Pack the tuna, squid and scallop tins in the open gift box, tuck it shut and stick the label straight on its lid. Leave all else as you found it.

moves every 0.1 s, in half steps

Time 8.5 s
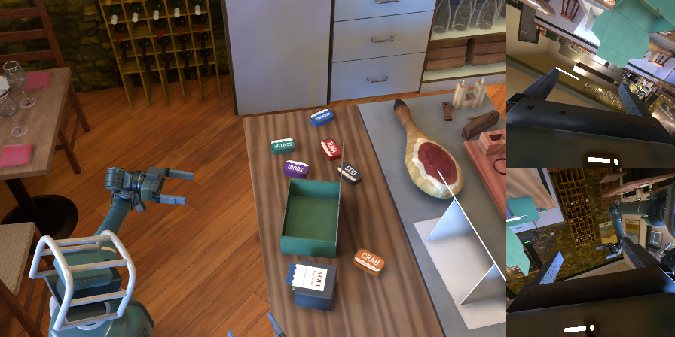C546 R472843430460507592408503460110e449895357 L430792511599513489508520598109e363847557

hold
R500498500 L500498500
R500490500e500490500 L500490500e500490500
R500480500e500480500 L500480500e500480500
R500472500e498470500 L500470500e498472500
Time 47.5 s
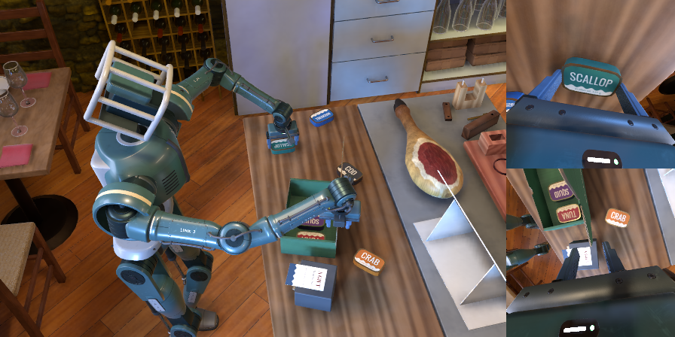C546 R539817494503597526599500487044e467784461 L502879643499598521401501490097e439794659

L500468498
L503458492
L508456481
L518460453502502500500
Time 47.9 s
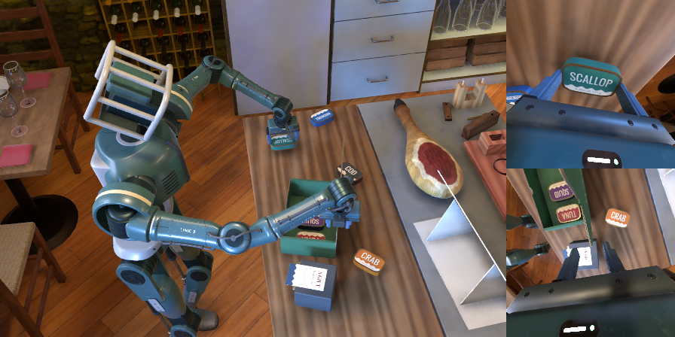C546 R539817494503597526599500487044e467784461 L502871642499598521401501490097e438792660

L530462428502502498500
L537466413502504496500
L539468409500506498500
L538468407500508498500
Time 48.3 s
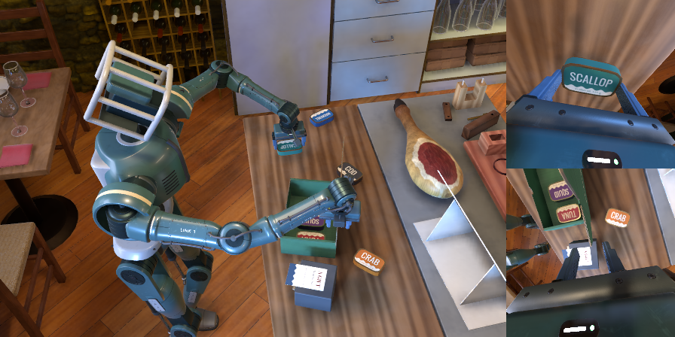C546 R539817494503597526599500487044e467784461 L509864624502597523400503493097e447795654

L538468407500512498500e557506458
L536470407500516498500e558504454
L538472405500516500500e558504448
L536476403500516500500
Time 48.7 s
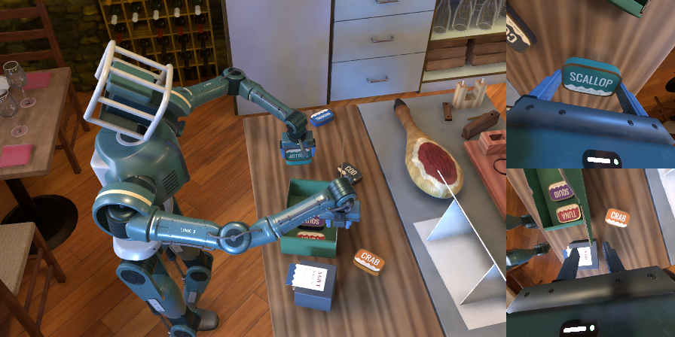C546 R539817494503597526599500487044e467784461 L516857603505597522400504504097e460796644

L534478402500514500500
L534482402498512502500
L534486402498510502500
L532490402498508502500
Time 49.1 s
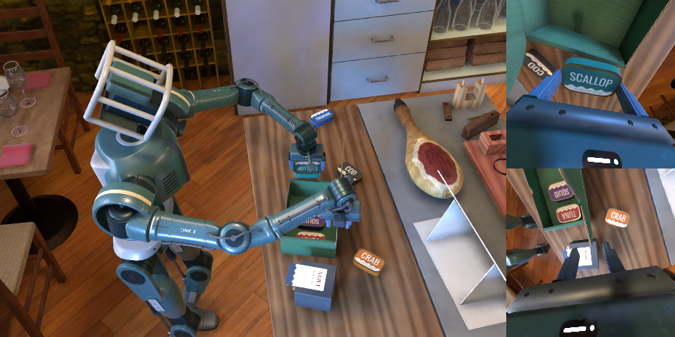C546 R539817494503597526599500487044e467784461 L523853582506598521401503513097e471797629

L529494408500508504500
L522502429
L514510455498504500500
L506508480498502500500
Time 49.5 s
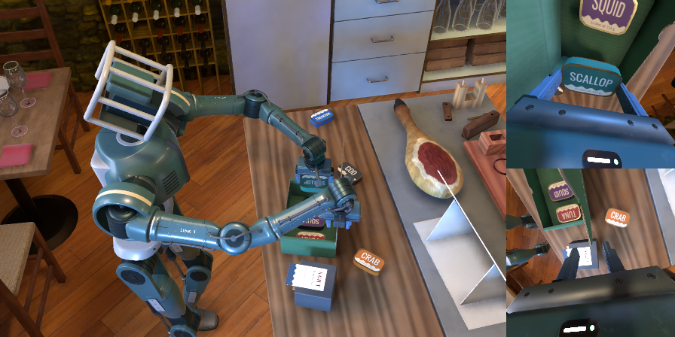C546 R539817494503597526599500487044e467784461 L528853566505598521401501517097e478798614

hold
L500500500
hold
L500504500
L500520500500502500500
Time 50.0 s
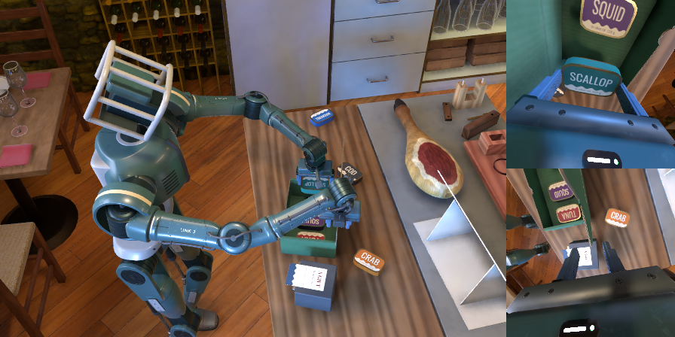C546 R539817494503597526599500487044e467784461 L528854566505598520401501517097e478799614

L500542500
L500568500
L500586500e495530488
L500580500
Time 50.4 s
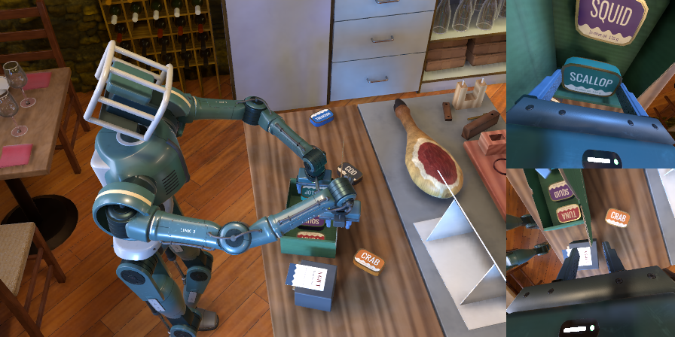C546 R539817494503597526599500487044e467785461 L528868565504598520402501518097e477804612

L500560500
L500542500
L498528500
L500514500
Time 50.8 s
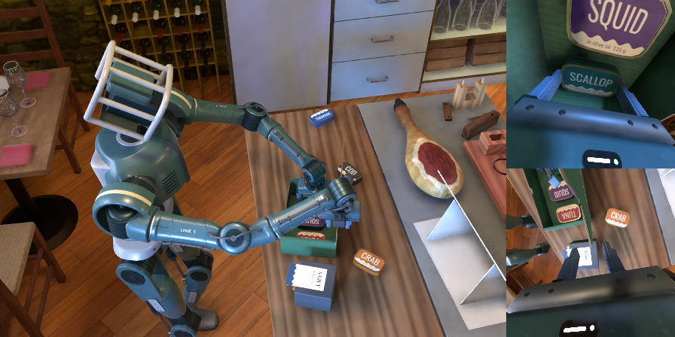C546 R539817494503597526599500487044e467785461 L528877565505598520402501518097e476808609

L500504500
hold
hold
L500504500500502502510
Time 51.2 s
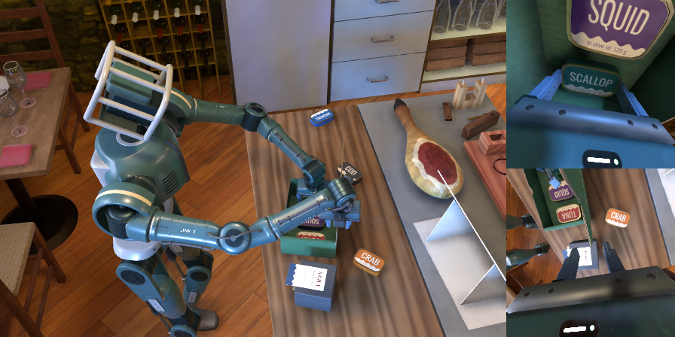C546 R539817494503597526599500487044e467785461 L528878565505598520402501518098e476808609

L500504500500502502508
L500502500500500500500
hold
hold
hold
